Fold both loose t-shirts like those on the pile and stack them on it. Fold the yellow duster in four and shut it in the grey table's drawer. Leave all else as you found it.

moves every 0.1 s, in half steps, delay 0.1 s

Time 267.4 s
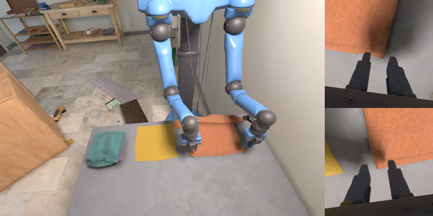C548 R527700350509599496599491507032e503663427 L603700352492599494599508506029e601663433

hold
R500500500
hold
hold
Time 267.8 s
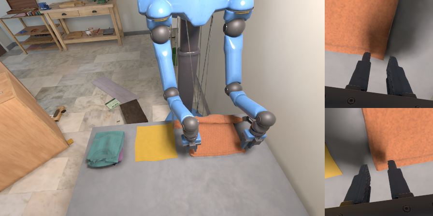C548 R527701350509599496599491507032e503663427 L603701352492599494599509506029e601664433

hold
R500510500 L499510501
R499518499 L499518501
R500528497 L500528500
R502534496 L500534500
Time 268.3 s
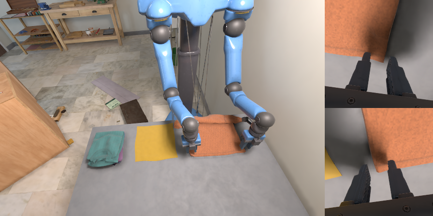C548 R527703349509599496599491507032e503664427 L603703352492600494599509506029e601664433

R500530497 L501530501
R500520497 L500520500
R500510500 L500512500
hold
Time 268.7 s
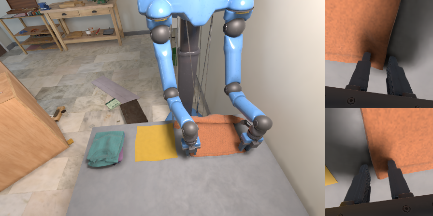C548 R527709348509599496599491507032e502664428 L603709352492600494599509506029e601665434

hold
hold
R500500500
R500502500 L500502500
R500504500 L500504500
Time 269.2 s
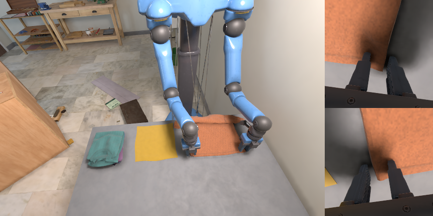C548 R527710349509599496599491507032e502664428 L603710352492599494599509506029e601665434

R500506500 L500506500
R500506500 L499508501
R500508500 L499508501
L499510501
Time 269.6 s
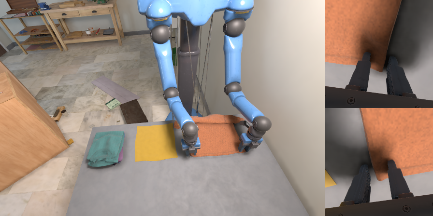C548 R527710348509600495599492507032e502664427 L603710352492600494600508506029e601665434

R500506500
R500506500501500499495 L499510501501502501495
R503506500 L499508501
R504508502500500500489 L496508501501500501490
R506506500 L493508501
